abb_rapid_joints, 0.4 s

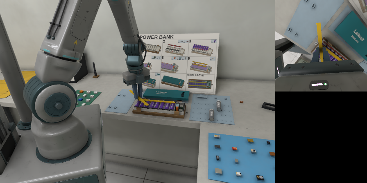R joints -28 28 21 126 -19 29 -44, 341 286 59, 0 0 -100, 96 29 0, 11. Torso joints 525. Base. Camera 221 -528 501, 13 88 -46, 98 -19 -8
MoveAbsJ [-27.8,28.1,20.6,125.6,-19.2,29.3,-43.9], vmax, fine, tool0;
g_MoveTo 10.8;
Set_torso [524.7];
Set_base [0.0,0.0,0.0];

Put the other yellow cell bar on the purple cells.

MoveAbsJ [-8.9,30.7,30.6,125.2,-30.0,31.4,-85.1], vmax, fine, tool0;
g_MoveTo 0.0;
